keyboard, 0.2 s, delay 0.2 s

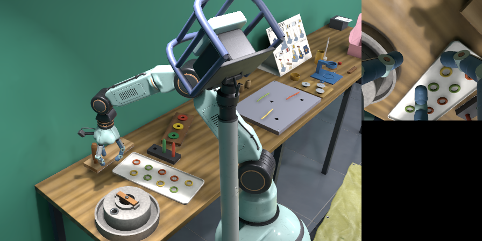R -240 997 1258, 0 100 0, 42 1 91, 52, tips 0 -34 146, 29 17 147, -30 16 147. Base. Camera 1140, 2 54 84, 100 -4 0

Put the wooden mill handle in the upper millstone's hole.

> a23 w38 q2 x2 index -1 -1 0 middle 1 0 0
